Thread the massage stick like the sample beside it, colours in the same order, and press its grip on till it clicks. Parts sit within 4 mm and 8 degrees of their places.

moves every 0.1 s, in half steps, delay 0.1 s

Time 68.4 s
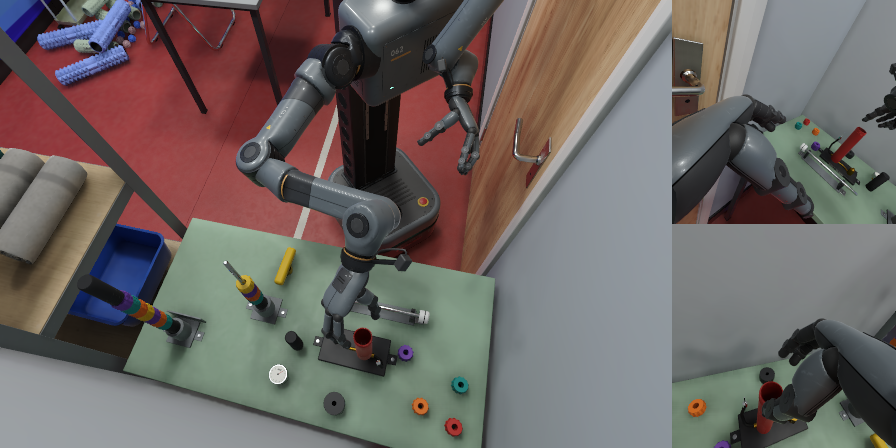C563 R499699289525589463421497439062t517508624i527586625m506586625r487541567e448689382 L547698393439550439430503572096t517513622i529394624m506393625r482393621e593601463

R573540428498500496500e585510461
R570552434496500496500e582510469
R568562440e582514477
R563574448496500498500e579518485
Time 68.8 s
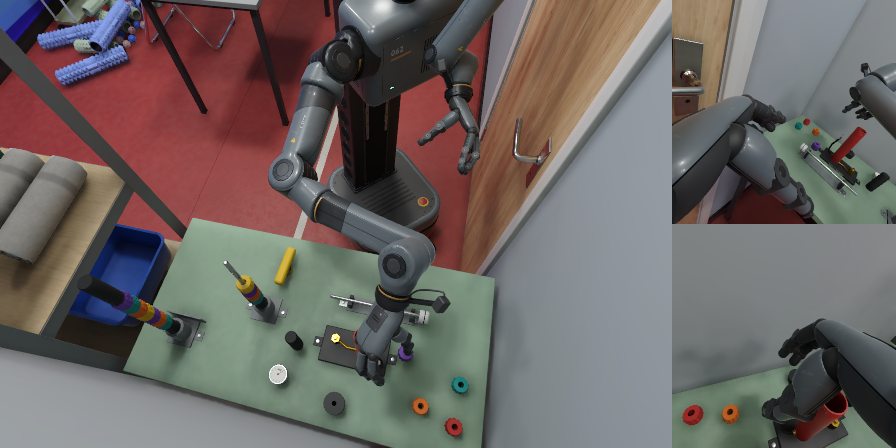C563 R512707275527589462421498439062t517508624i527586625m506586625r487541567e462690376 L547697393439550439430503572096t517513622i529394624m506393625r482393621e593601463

R557582456496502496500e577520491
R550590465496502496500e570522496
R546596473496502496500e566522502
R535596480
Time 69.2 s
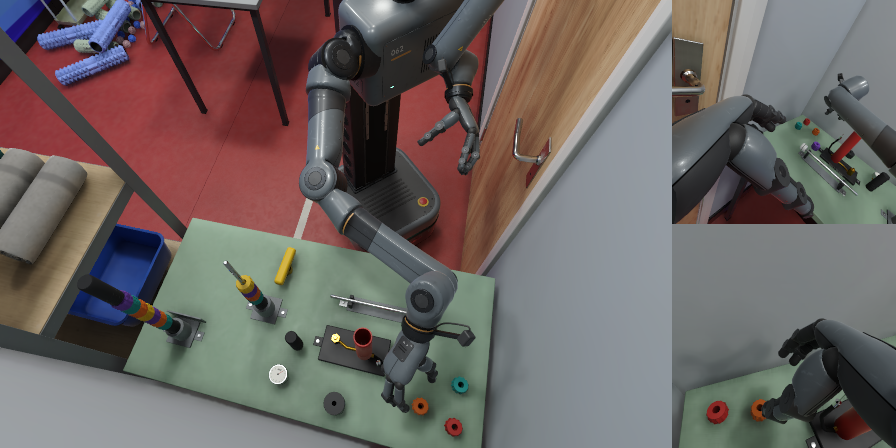C563 R525726264528587460419499441062t517508624i527586625m506586625r487541567e482695373 L547698393439550439430503572096t517513622i529394623m506393625r482393621e593601463

R525588488498502496500
R514572497
R506552500498500498500
R502528502
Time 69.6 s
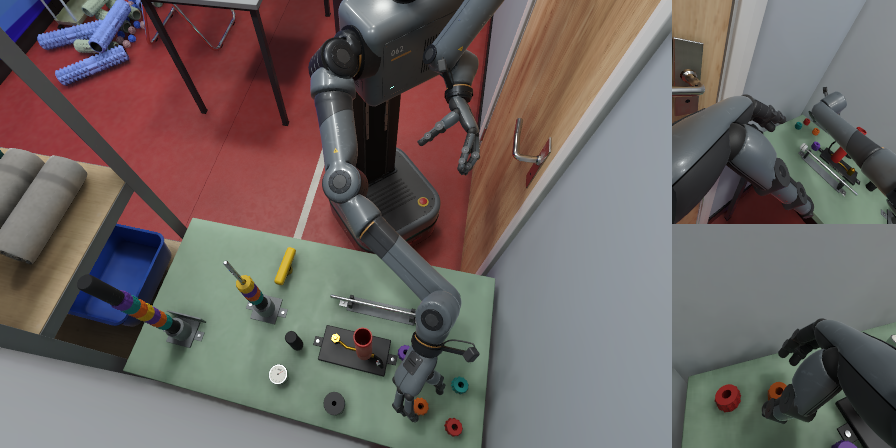C563 R529743261529586459419500442062t517508624i527586625m506586625r487541567e490698375 L547698393439550439430503572096t517513622i529394623m506393625r482393621e593601463

hold
hold
hold
hold
R502500500
